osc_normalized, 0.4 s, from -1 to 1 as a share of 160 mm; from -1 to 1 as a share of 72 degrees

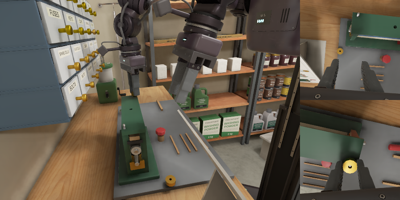R 575 -56 186, 0 0 -100, 30 -95 0, 24. L 491 167 245, 34 -4 -94, 0 -100 4, 40. Base. Camera 596 495 371, -12 -92 -38, -99 16 -7

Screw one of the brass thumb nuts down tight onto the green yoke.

[-0.002, 0.002, -0.001, -0.006, 0.000, -0.297, 0.29, -0.002, -0.001, 0.001, 0.000, 0.000, 0.000, 0.28, 0.000, 0.000, 0.000]
